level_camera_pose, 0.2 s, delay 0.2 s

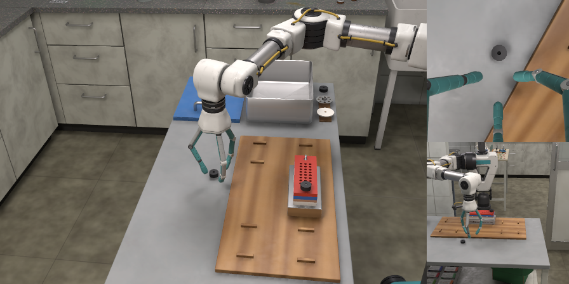R -27 837 1101, 0 100 0, 97 0 -23, 53, tips 0 -33 199, 28 17 199, -28 17 199. Camera 889, -2 56 83, 100 4 0
R493709525500600500597500477053t500500500i500500500m500500500

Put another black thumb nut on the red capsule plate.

R493710529500600500597500476053
